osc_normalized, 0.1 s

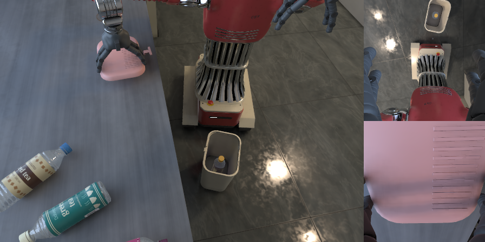R 490 -488 807, 2 0 -100, -30 95 0, 126, tips 19 -83 141, 18 84 140, -18 84 140, -18 -83 140. L 537 86 1045, 0 0 -100, 0 -100 0, 126, tips 18 74 147, 18 -74 147, -18 -74 147, -18 74 147. Camera 1195 -260 1479, -56 1 -83, -3 100 3

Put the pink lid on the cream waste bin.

[0.015, 0.109, 0.005, -0.016, -0.009, 0.096, -1.00, 0.000, 0.000, 0.000, 0.000, 0.000, 0.000, 0.000, 0.000, 0.000, 0.000, 0.000, 0.000, 0.000, 0.000, 0.000, 0.000, 0.000, 0.000, -1.00, 0.000, 0.000, 0.000, 0.000, 0.000, 0.000, 0.000, 0.000, 0.000, 0.000, 0.000, 0.000]
